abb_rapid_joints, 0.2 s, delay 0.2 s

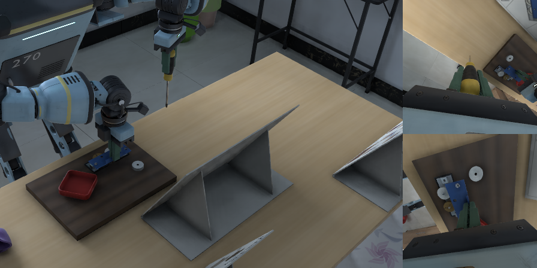R joints 121 16 -98 92 91 -83 -14, 501 -27 861, 0 -1 -100, 100 0 0, 2. L joints 132 51 -82 117 -75 102 90, 436 223 1023, 1 0 -100, 37 -93 1, 29. Torso joints 371. Base. Camera 1439 -730 1895, -52 58 -63, 70 71 8
T_ROB_R: MoveAbsJ [121.5,15.8,-97.9,92.2,91.4,-83.2,-13.8], vmax, fine, tool0;
T_ROB_R: g_MoveTo 2.1;
T_ROB_L: MoveAbsJ [132.4,50.6,-81.8,116.7,-74.6,101.9,90.3], vmax, fine, tool0;
T_ROB_L: g_MoveTo 29.0;
Set_torso [371.1];
Set_base [0.0,0.0,0.0];

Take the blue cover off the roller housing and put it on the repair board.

T_ROB_R: MoveAbsJ [120.6,14.7,-97.4,78.4,91.9,-83.6,-26.4], vmax, fine, tool0;
T_ROB_R: g_MoveTo 0.0;
T_ROB_L: MoveAbsJ [132.6,50.6,-81.6,116.6,-74.4,102.1,90.3], vmax, fine, tool0;
T_ROB_L: g_MoveTo 0.0;
Set_torso [369.9];
Set_base [0.0,-0.1,0.0];
